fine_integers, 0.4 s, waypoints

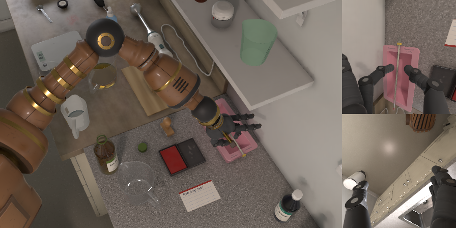R 435 -370 329, 0 0 -100, 0 100 0, 126, tips 0 -75 145, 23 74 147, 0 74 147, -23 74 147. L 620 566 148, 41 24 -88, -62 -63 -46, 19, tips 0 20 144, 23 -101 131, 0 -17 146, -23 -101 131. Camera 633 -111 1257, -18 53 -83, 94 34 1
43498,-36954,32945,-5,31410,21,12610,0,-7529,14510,2303,7362,14675,0,7362,14675,-2303,7362,14675,62034,56582,14840,-24954,10709,-4097,1926,0,1954,14441,2303,-10104,13065,0,-1742,14630,-2303,-10104,13065

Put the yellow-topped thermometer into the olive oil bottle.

43474,-36976,32947,3,31410,25,12610,0,-7528,14510,2303,7361,14675,0,7360,14675,-2303,7361,14675,62232,56837,14293,-24849,10764,-4215,2023,0,2058,14448,2303,-10242,12881,0,-1810,14648,-2303,-10242,12881
